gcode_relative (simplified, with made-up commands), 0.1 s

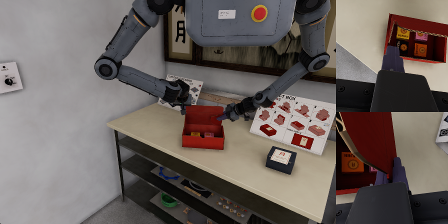R 421 -62 968, 46 68 -57, 82 -7 57, 9. L 320 157 1071, 66 -9 -74, -13 -99 0, 0. Base. Camera -827 181 1533, 92 5 -39, 5 -100 -2

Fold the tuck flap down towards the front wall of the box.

T1 G91 G1 X0.0 Y0.0 Z0.0 A0.0 B0.0 C0.0 S5.8
T2 G91 G1 X7.7 Y-8.0 Z6.8 A-3.0 B1.6 C-2.3 S0.0
